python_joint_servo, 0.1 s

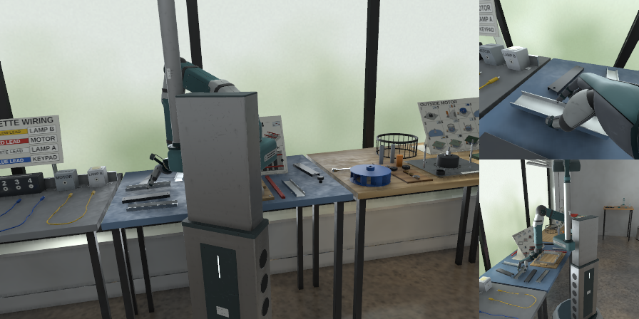R joints -77 58 120 -50 54, 150 533 34, -38 51 -77, 80 60 0, 21, tips 15 21 124, 15 70 125, 6 44 68. Torso joints 767. Base. Camera -1045 -564 573, 85 45 -27, 45 -89 -6
arm.servo_j([-1.336, 1.015, 2.087, -0.870, 0.936])
arm.gripper.move(0.021)
arm.move_thumb(0.015, 0.021, 0.124)
arm.move_index(0.015, 0.070, 0.125)
arm.move_middle(0.006, 0.044, 0.068)
torso.move(0.767)
base.move(0.000, 0.000, 0.000)

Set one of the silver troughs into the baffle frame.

arm.servo_j([-1.336, 0.912, 2.144, -0.823, 0.936])
arm.gripper.move(0.006)
arm.move_thumb(0.016, 0.035, 0.121)
arm.move_index(0.016, 0.057, 0.122)
arm.move_middle(0.006, 0.044, 0.065)
base.move(0.000, 0.000, -0.001)
